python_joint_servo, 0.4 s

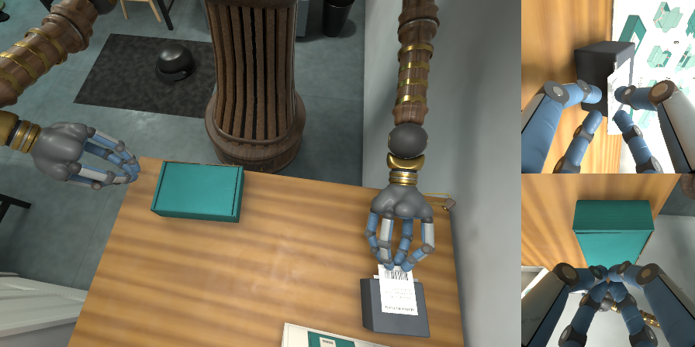R joints 17 25 -15 79 48 -104 -132, 702 -135 977, -5 64 -77, -75 48 45, 7, tips 0 -13 179, 13 0 179, 0 14 179, -13 0 179. L joints 86 32 -95 74 16 -8 -116, 786 513 880, 91 5 -41, 25 72 64, 30, tips 0 25 179, 25 0 178, 0 -25 179, -25 0 179. Torso joints 551. Base. Camera 881 234 1531, -38 -10 -92, -17 98 -4
right.servo_j([0.299, 0.441, -0.262, 1.376, 0.832, -1.817, -2.297])
right.gripper.move(0.007)
right.move_thumb(0.000, -0.013, 0.179)
right.move_index(0.013, 0.000, 0.179)
right.move_middle(0.000, 0.014, 0.179)
right.move_ring(-0.013, 0.000, 0.179)
left.servo_j([1.497, 0.558, -1.655, 1.285, 0.276, -0.135, -2.031])
left.gripper.move(0.030)
left.move_thumb(0.000, 0.025, 0.179)
left.move_index(0.025, 0.000, 0.178)
left.move_middle(0.000, -0.025, 0.179)
left.move_ring(-0.025, 0.000, 0.179)
torso.move(0.551)
base.move(0.000, 0.000, 0.000)

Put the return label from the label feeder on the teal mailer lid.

right.servo_j([0.300, 0.441, -0.262, 1.377, 0.833, -1.818, -2.297])
right.gripper.move(0.006)
right.move_thumb(0.000, -0.012, 0.179)
right.move_middle(-0.001, 0.013, 0.179)
left.servo_j([1.421, 0.559, -1.593, 1.233, 0.267, -0.126, -2.019])
left.gripper.move(0.031)
left.move_index(0.025, 0.000, 0.179)
left.move_middle(0.000, -0.026, 0.179)
